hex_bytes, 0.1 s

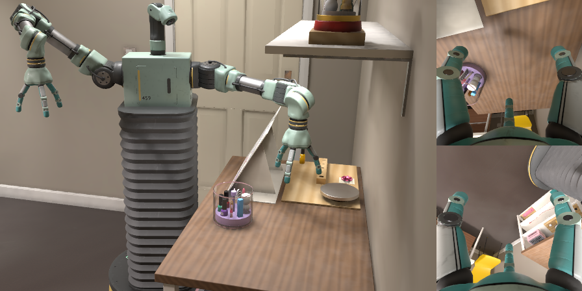R -630 401 1630, 0 100 0, 100 0 0, 142, tips 0 -82 147, 71 41 147, -71 41 147. L 257 564 1448, -1 100 0, 100 1 9, 142, tips 0 82 146, 71 -41 146, -71 -41 147. Base. Camera 730, 0 31 95, 100 -1 0

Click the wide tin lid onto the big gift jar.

80080080080080080000080080080080080080080080080087B9208187FF80D73C000800800800800800800800800800800800800
